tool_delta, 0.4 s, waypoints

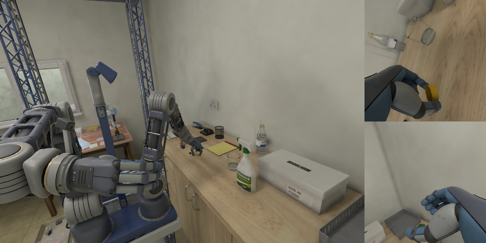R -85 169 280, 71 37 60, 69 -19 -70, 46, tips 13 11 105, 18 70 105, 3 70 105, -10 70 102. L 45 550 1009, -6 98 19, -100 -5 -6, 15, tips 12 -20 104, 12 -59 106, 5 -37 55, -9 -35 50. Camera 1540, -3 30 95, 100 9 0

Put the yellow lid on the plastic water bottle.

R475491596520507453501t500499500i500500500m500500500r500500500 L597486468495551508485t501494499i501507499m500500500r500500500
